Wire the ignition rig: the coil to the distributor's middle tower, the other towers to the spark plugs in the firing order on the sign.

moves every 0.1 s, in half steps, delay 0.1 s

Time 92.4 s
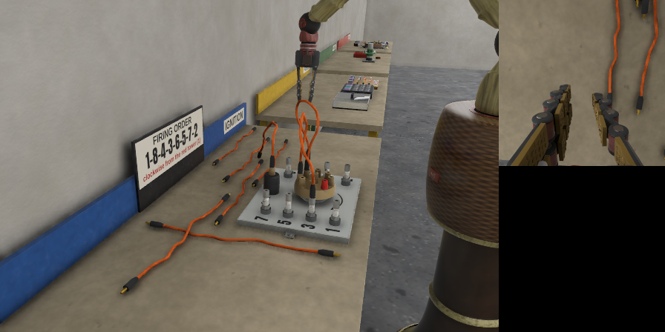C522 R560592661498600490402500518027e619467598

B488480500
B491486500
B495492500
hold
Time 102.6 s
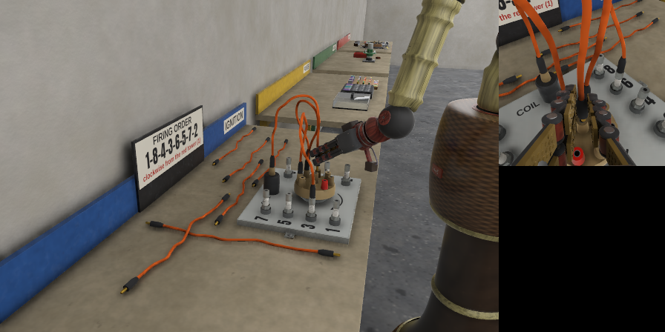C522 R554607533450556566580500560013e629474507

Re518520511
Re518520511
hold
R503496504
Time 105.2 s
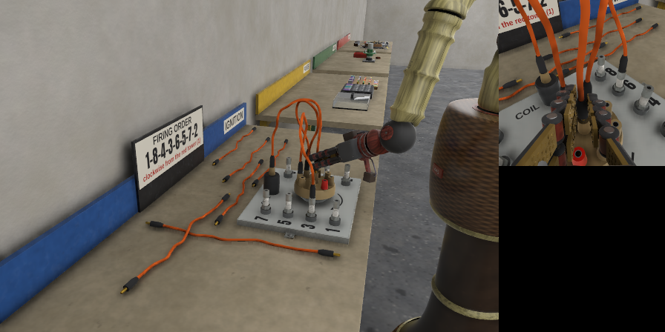C522 R554611533447549569580502559013e629482506

R501520506
R499520506498498498500
R499522506
R501522506
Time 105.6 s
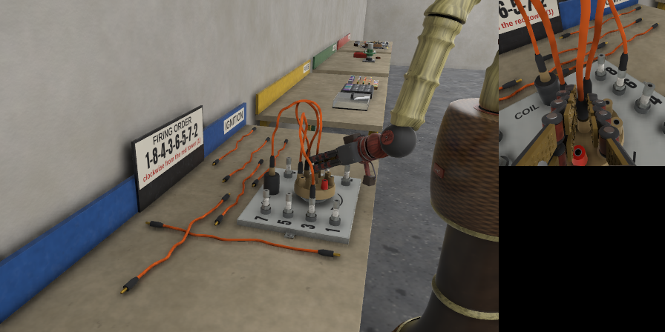C522 R554612533447548570580503559013e628484506

R501524506
R501524506
R501524506
R501524506
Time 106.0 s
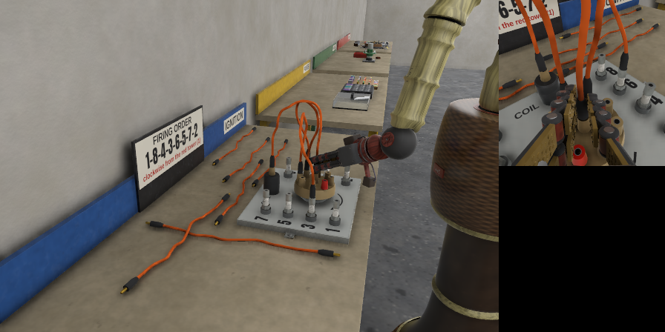C522 R554613533446547570580503560013e628485505

R501524506
R501524506
R501522506
R501508506
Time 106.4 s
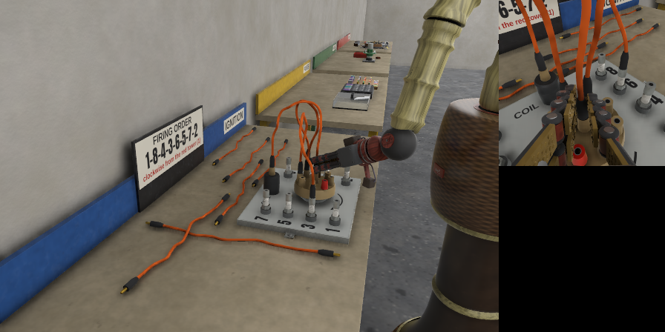C522 R554613533446547570580503560013e628486505

R503494504
R503492504
hold
hold
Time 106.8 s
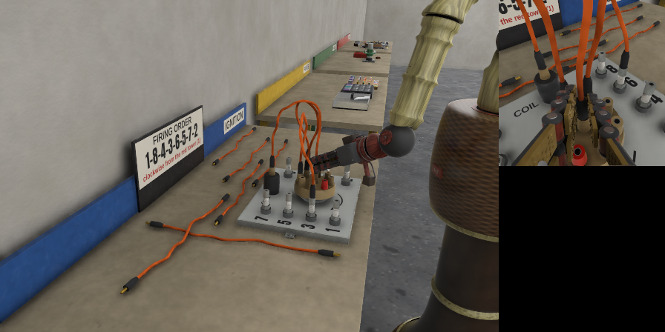C522 R554613533447549569580502560013e629484506

R504492501500500502514
hold
hold
hold
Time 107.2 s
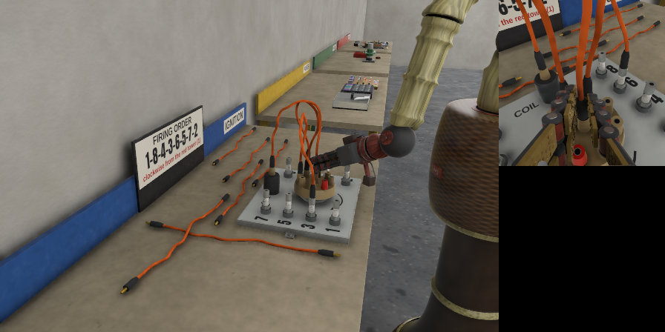C522 R554613533447549569580503560013e629484506

hold
hold
hold
hold
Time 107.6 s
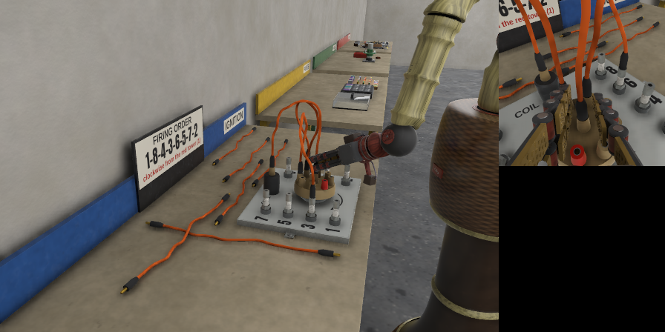C522 R554612533447549569580503560027e629483506

hold
hold
R515488485
R530478465
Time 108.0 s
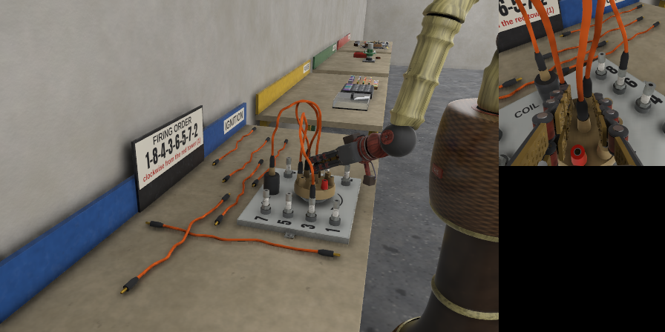C522 R554612533447549569580503560027e629483506

R546464444498500498500
R553450438495502495500
R537420460484506489500
R515394493472510481500
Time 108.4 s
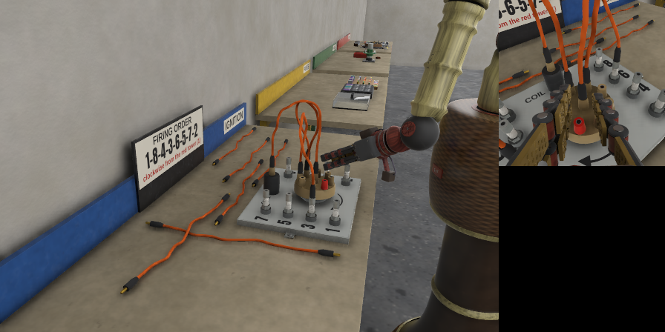C522 R563604521448552568580503560027e636477502

R495380524462510475500
R484378540460512473500
R475378548460514473500
R471380547460516473500
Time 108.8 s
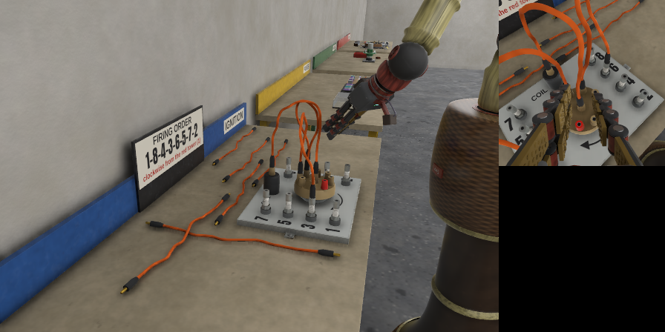C522 R562581526463575554585504553027e647452517

R460388553458520474500
R447402562458528476500
R427426572460538482500
R414454578465546487500
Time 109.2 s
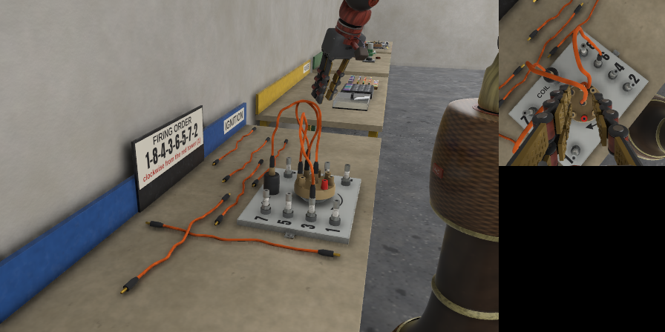C522 R553560537484593533593502537027e650436530

R404486580472552493500
R403514578479556498500
R411540573484554499500
R418558567486548501500
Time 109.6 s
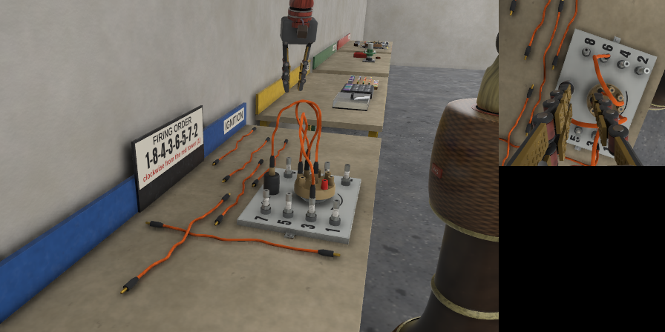C522 R533559553499599516600501500027e630441538

R429578561486538503500
R442594556485530505500
R458606547485522505500
R471614538485514507500
